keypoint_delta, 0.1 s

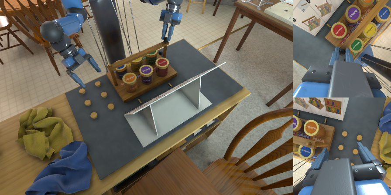R -278 540 470, 42 87 -27, -54 0 -84, 94. L 83 516 706, -20 91 -38, -88 0 47, 21. Base. Camera 723, -3 84 55, 100 4 0

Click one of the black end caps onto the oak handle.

R500500500 L500508500518500490482501510 B500500500
